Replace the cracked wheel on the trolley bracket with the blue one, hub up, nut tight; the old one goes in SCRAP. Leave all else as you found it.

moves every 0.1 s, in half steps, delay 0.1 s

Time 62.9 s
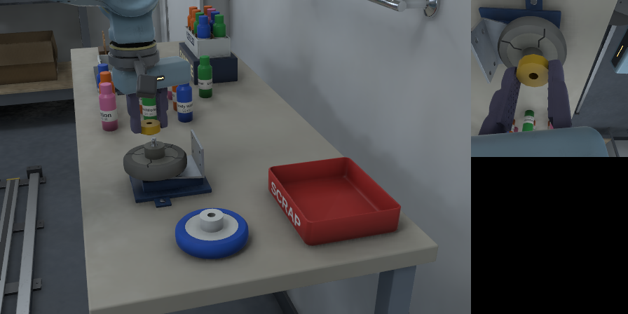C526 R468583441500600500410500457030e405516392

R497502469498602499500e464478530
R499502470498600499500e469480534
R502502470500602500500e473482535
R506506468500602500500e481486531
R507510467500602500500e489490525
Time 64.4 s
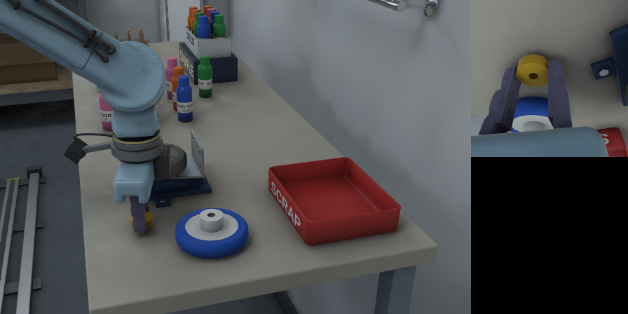C526 R470610424500600500499500600030e406514400

hold
R500502503500500500516
R500498506
R500480506500504500500
R502456501501516498500e475488511
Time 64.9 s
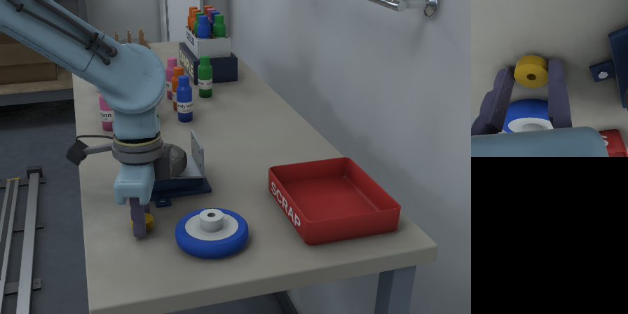C526 R470610425500600500499500600043e407514401

R506434502501544498500e465482523
R509422505503572497500e462478539
R511424509504588495500e464478543
R509438508505596494500e469482539
R509450511509598492500
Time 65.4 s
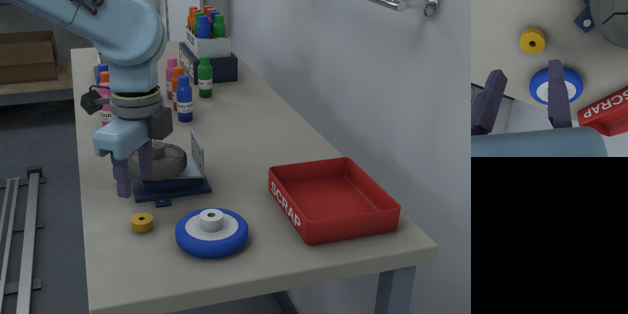C526 R472593426503600501547498588046e398509409

R508456515513598488500
R506468521519596484500
R503476524524596481500
R501484527529594478500
R498488530534590479500
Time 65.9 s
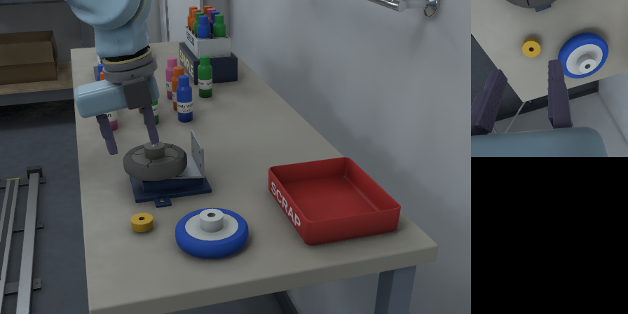C526 R474582431518598507597481514046e388505420

R496492533541588480500
R494496532547586479500
R493504533552582482500
R490512533554580486500
R491526529549568492500e478502526
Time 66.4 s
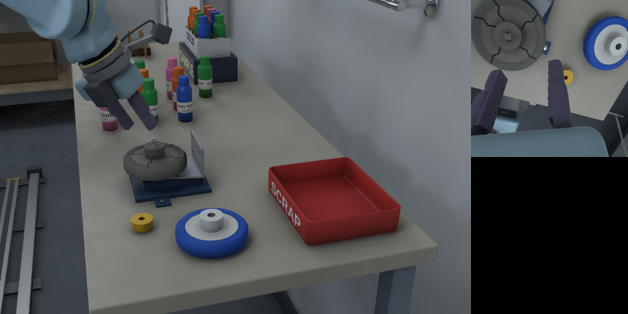C526 R473580440547587517568477430046e374503431

R492534522541552495500
R497524510525530498500
R498508506
hold
R500500500
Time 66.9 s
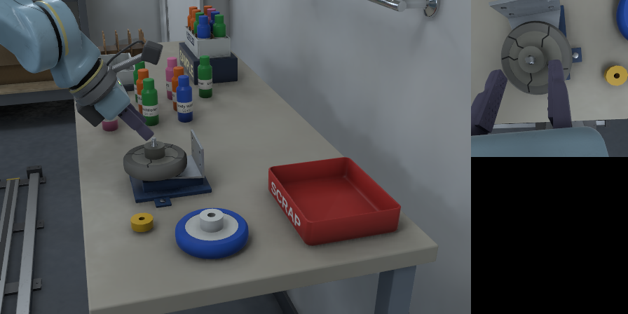C526 R471586444559578521533500406046e371504434

R500502500500500500500
R505514504
R510526506
R513534509
R512536510
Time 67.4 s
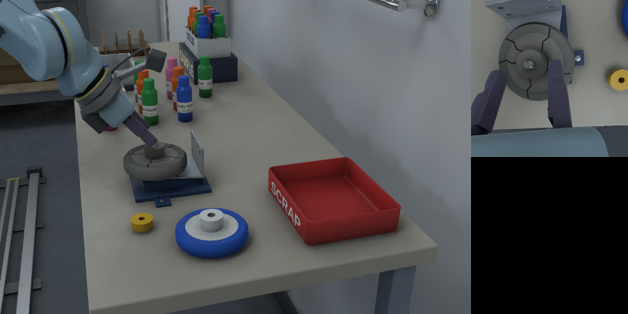C526 R473590445559578521533500406046e374504432

R508528512
R504514511
R501504508
hold
hold
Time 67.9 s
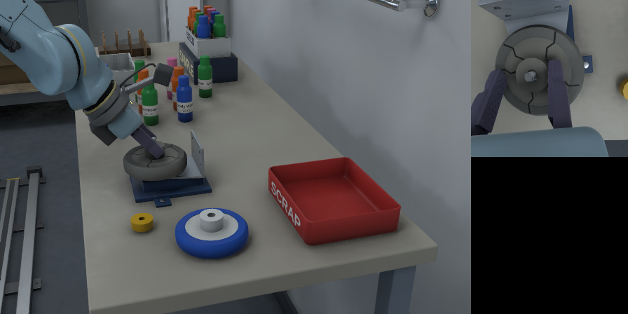C526 R474595448559578521533500406046e381504426

R500500500500500500460
R500500500500500500460
R500500500500500500460
R500500500500500500464
hold
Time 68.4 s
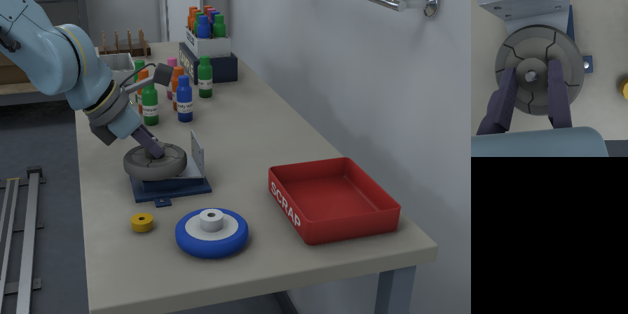C526 R474595448559578521533500406032e381504426

hold
hold
hold
R500482500
R500460500
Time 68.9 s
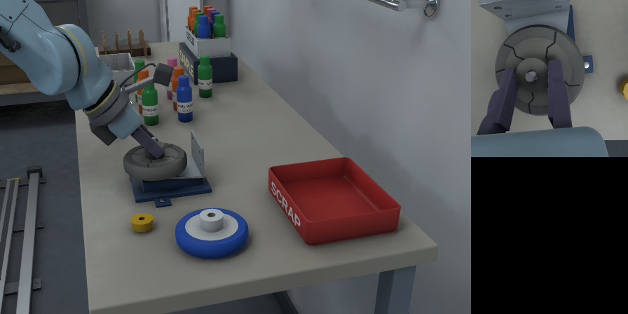C526 R474595448558579521533500406031e381504426

R500444500
R501436498
R511434496
R528438495500502500500
R554462488500504500500
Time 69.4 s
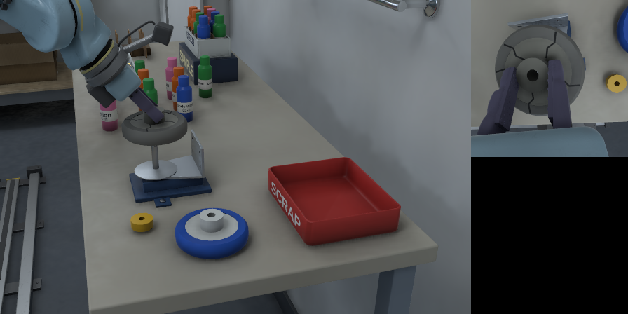C526 R476578447559578520533500406031e372504434

R572486483500506500500
R586500479500506500500
R596500479501506498500e596516437
R602500479501508498500
R601500480500508500500
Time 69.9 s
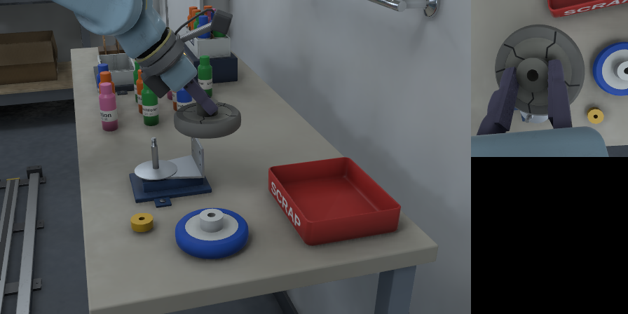C526 R498575442559579517527500404031e390506419

R600500478500508500500e586530497
R602500476500508497500e582532515
R602500479500506497500e581534522
R602498476500506500500e583538523
R598506481500508500500e583544526
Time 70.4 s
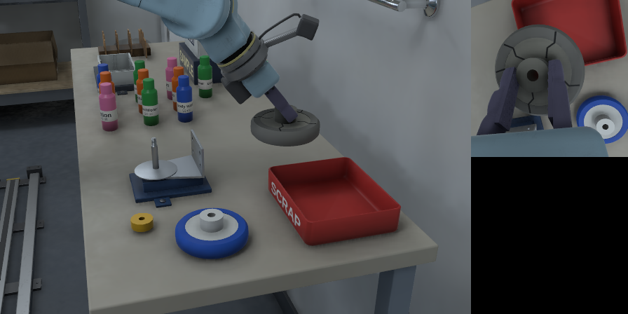C526 R526576435560579513520500402031e414514419

R589520481500506497500e577548526
R567536486500504497500e560540522
R529546493e532522514
R506538500e511508509
R498520499
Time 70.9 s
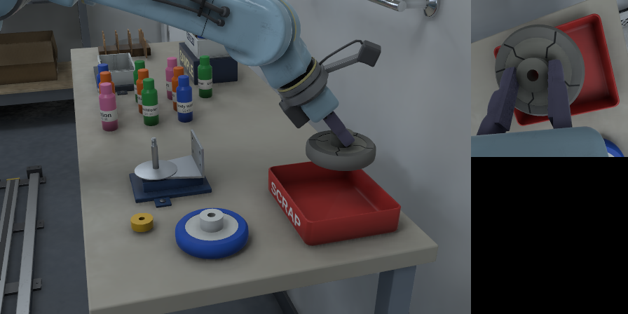C526 R543585432561578510516500401031e432525424

hold
hold
R499498502
hold
R497500500
R491514492500502500500
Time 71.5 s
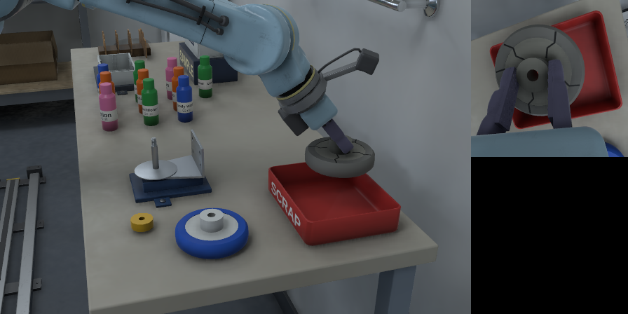C526 R543586432561578510516500401031e432525425

R482530484e493494505
R485546487500502500500e500500503
R492556494e510508503
R498552496e515512504
R500540500e513510503
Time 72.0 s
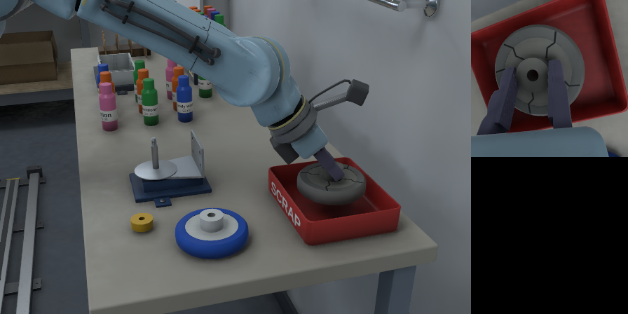C526 R540597429561578509514500401031e432525425

R500528500
R500518500
R500506500
hold
hold
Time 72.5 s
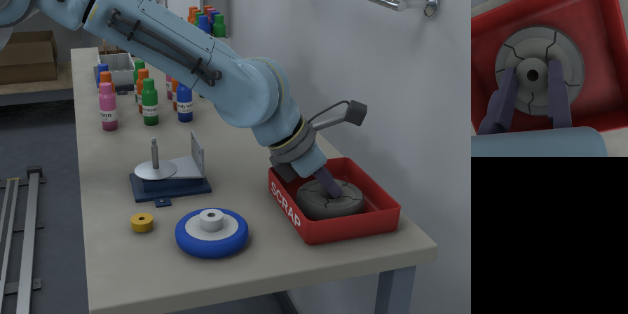C526 R540603429561578509514500401031e435527425

hold
R499504502
R499508502
R500500500
hold
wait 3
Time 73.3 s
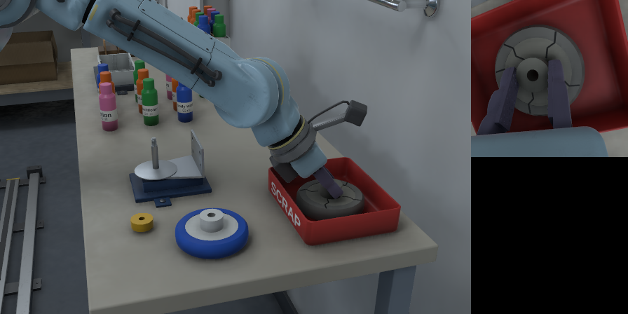C526 R540603429561578509514500401031e435527426

hold
R500500497500500500515
R500496494
R500480494
R495462496502500501500
R477448491502502504500
R453446481499504507500
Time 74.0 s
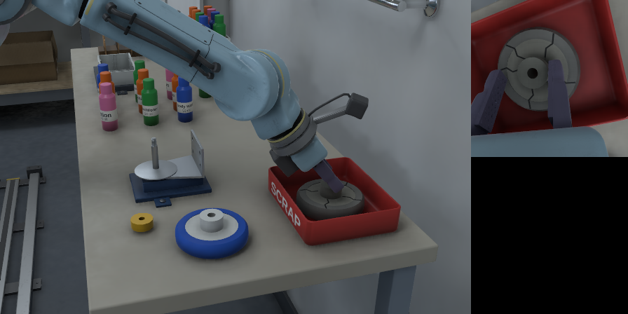C526 R540599428561579509514500401046e433526425

R432462471498508509500
R420486464499510507500
R416498460499510504500
R414498459500510503500
R416502460502510501500
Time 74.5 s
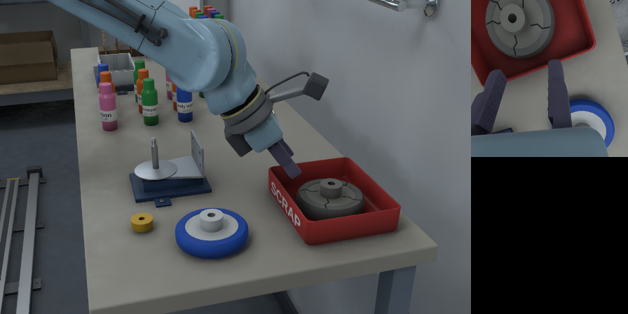C526 R521591420557582504507500400046e418515425

R417504459500510500500
R422510462499508502500
R426514466499506502500
R441516471
R454518477
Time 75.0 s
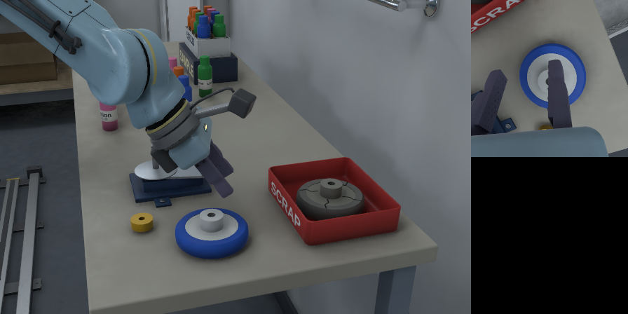C526 R499592410557582500500500400046e401508423

R476512488
R493504496
hold
hold
R506514502
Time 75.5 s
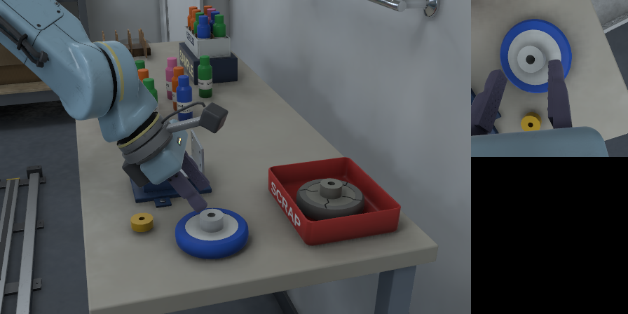C526 R493595407557582500499500400046e397507422

R510528503
R513538503e528510482
R513538506e531512482
R512528508e523508491
R508516512e514506502
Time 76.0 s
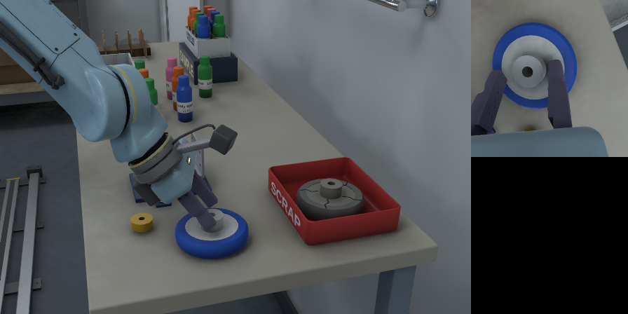C526 R496603408557582500499500400046e403509419

R502506507e506502502
Re502500501
hold
R500500500500500500460
R500500500500500500460
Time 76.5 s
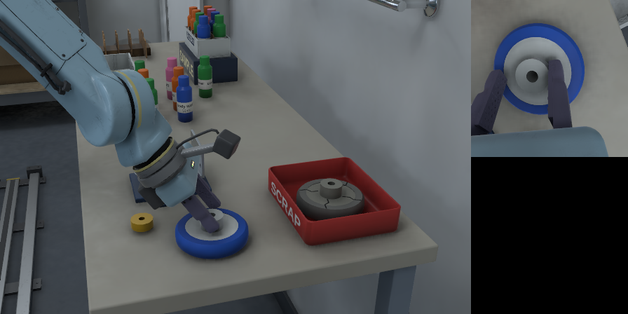C526 R496604409557582500499500400046e405510419

R500500500500500500460
R500500500500500500467
hold
hold
hold
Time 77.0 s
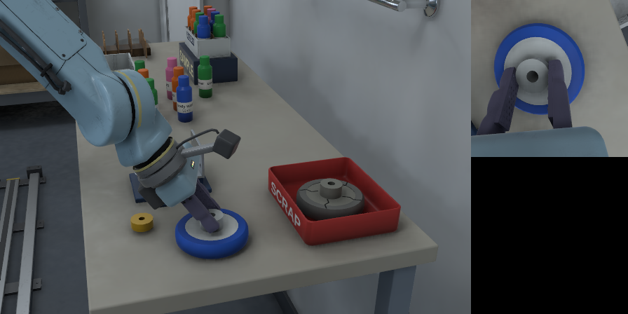C526 R496604409557582500499500400031e405510419

hold
R500470500
R500438500
R497414503
R494408508500498500500
R483416530500492500500
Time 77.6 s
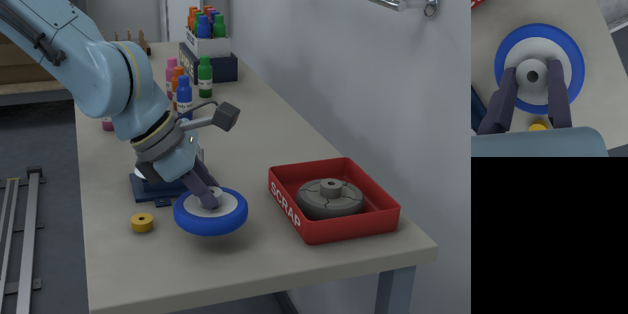C526 R496593409557582500499500400031e399507423

R467432554500486500500
R458458574502482501500
R449480588502478501500
R448496592500476500500
R445500592500476500500
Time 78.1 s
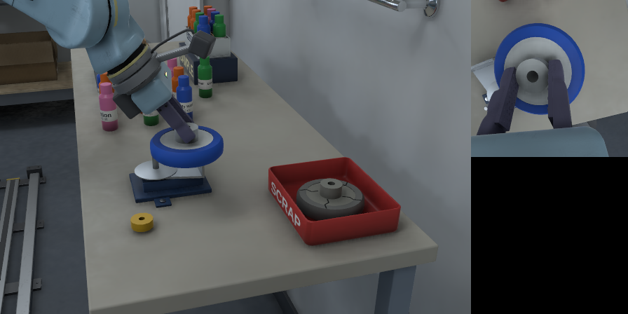C526 R487577425556583508513500401031e383504426

R446502591500476500500
R452506585501478498500
R469514555501486498500
R486520522
R498514506
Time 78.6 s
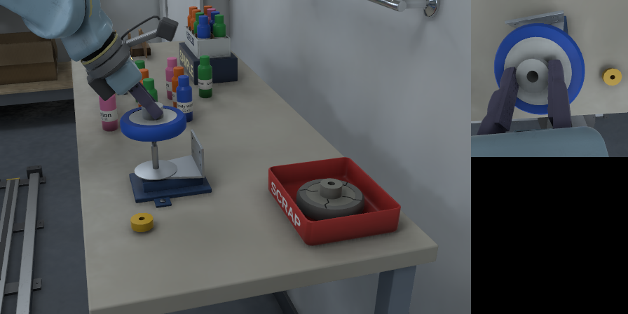C526 R474579447554582518532500405031e373503427

R500504500
hold
hold
R500500500
R500502500500498500500
R500506500
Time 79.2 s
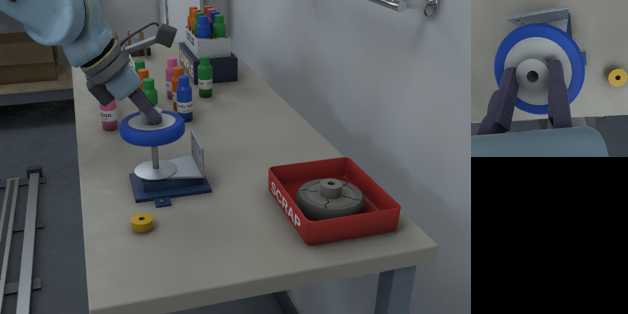C526 R474581448554582519533500405031e374503427

R500508500
R500510500
R500510500
hold
hold
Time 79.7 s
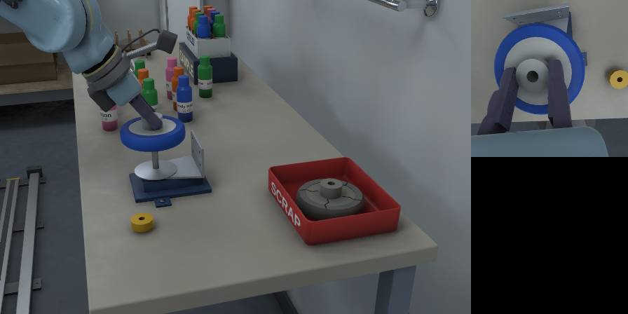C526 R474584448554582519533500406031e375503427

R500516500
R500534500
R500544500
R498544499
R500534500
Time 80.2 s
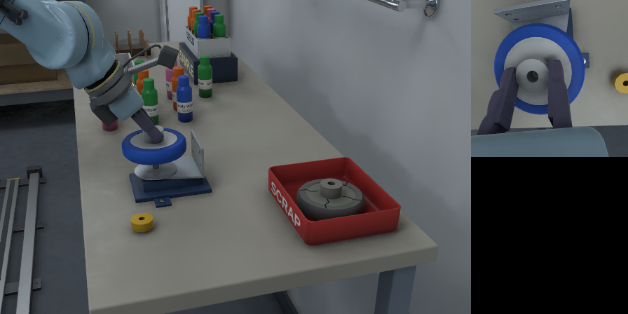C526 R474590448554582519533500406031e379504428

R500522500
hold
R500502500
hold
hold
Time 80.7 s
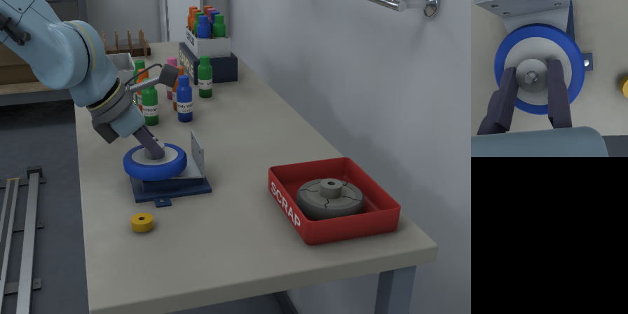C526 R474595448554582519533500406031e382504428

R500502497500500500513
R502498494
R501478493
R498458496496494502500
R496452489478468505500
R503460479458440509500
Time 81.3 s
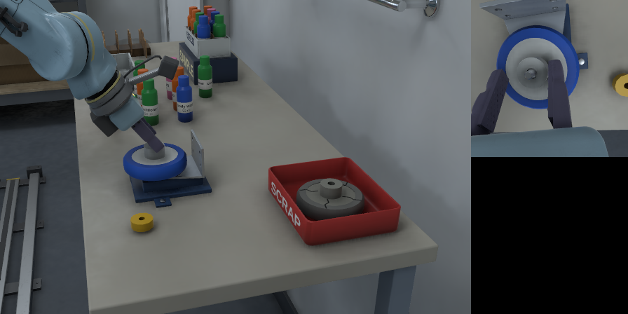C526 R474591447553583519535499406044e379504428

R504474474450424513500
R505488478453420515500
R504492480459418515500
R504496480463416516500
R501500480467418514500
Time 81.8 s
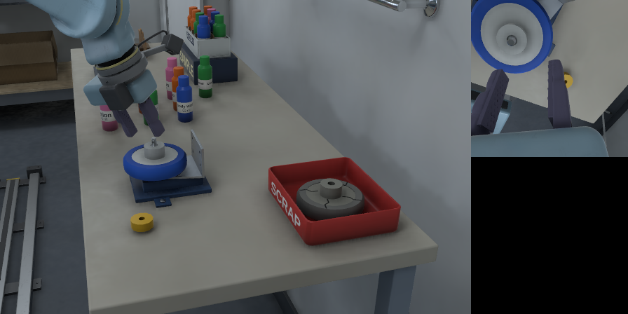C526 R475584441532594512587476456044e383504428

R500502482471418515500
R496504480477420515500
R495508478481418513500
R494510474482416511500
R491514471487414510500
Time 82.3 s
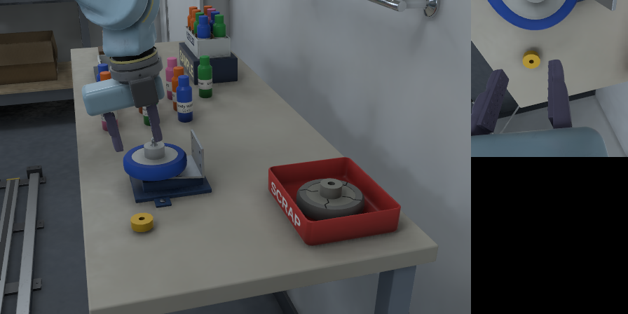C526 R474585435512599505593487535044e391505428

R489518470489412509500
R488530471492410509500
R487548476494406508500e520506483
R487558481496412505500
R489560491499432502500
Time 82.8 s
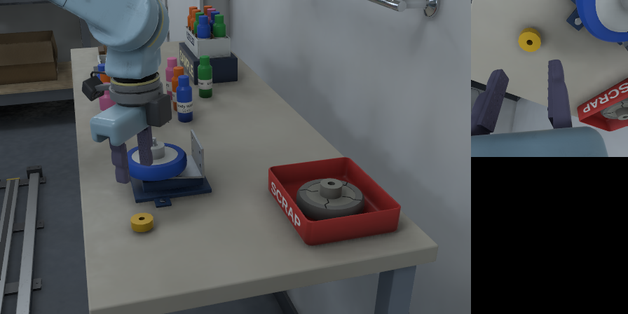C526 R471592427501600501534499594044e396507425

R494548500500456500500
R497524500
R500506500498496499500
hold
hold
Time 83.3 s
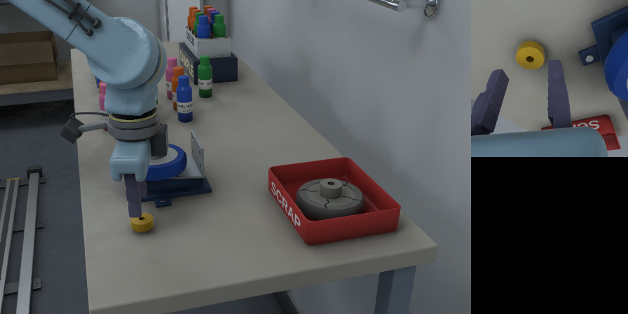C526 R470602426500600500498500600044e400508423

R501510498
R501524498
R503532497500498500500
R503532497
R502524494
